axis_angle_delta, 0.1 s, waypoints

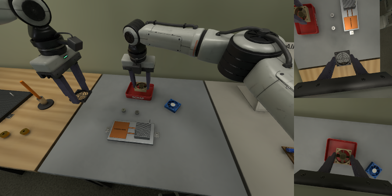R 593 -10 63, 17 -5 -98, -24 -97 0, 59. L 478 228 132, 0 0 -100, -98 19 0, 59. Base. Head -4 46. Camera 150 -6 429, 69 -5 -72, -7 -100 0

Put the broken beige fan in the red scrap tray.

right position: 0.1 0.0 -0.5; gripper: 4.9
left position: 0.1 0.1 0.0; rotation: -0.15 0.01 0.99 0.6; gripper: 4.9
base: 0.0 0.0 0.0
head: 0.2 0.0
